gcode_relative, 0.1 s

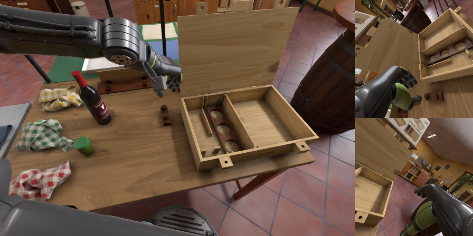R 404 -443 227, 41 4 -91, 90 11 41, 96, tips 15 -12 123, 21 106 124, 4 106 125, -13 107 122, -28 104 102. L 455 110 193, 15 14 -98, -73 69 -1, 30, tips 16 -24 125, 21 -70 125, 4 -69 126, -12 -70 121, -28 -72 109. Base. Head 10 52. Camera 94 12 527, 61 11 -79, 17 -98 0

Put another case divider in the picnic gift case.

T2 G91 G1 X7.2 Y16.7 Z0.7 A0.1 B0.2 C4.0 S30.1
